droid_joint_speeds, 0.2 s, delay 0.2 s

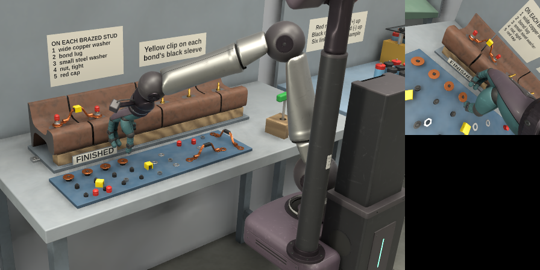R joints -23 21 22 94 -43 42 61, 505 314 870, 0 0 -100, 99 13 0, 39, tips 15 20 124, 24 74 125, 6 74 125, -10 40 66, -21 39 60. Torso joints 472. Base. Camera -711 1003 1539, 71 -57 -41, -61 -79 4

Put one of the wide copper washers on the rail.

[-0.08, 0.08, -0.10, 0.11, -0.16, -0.16, 0.20, 0.60, 0.000, 0.000, 0.000, 0.000, 0.000, 0.000, 0.000, 0.000, 0.000, 0.000, 0.000, 0.000, 0.000, 0.000, 0.000, 0.000, 0.000, 0.000, 0.00]
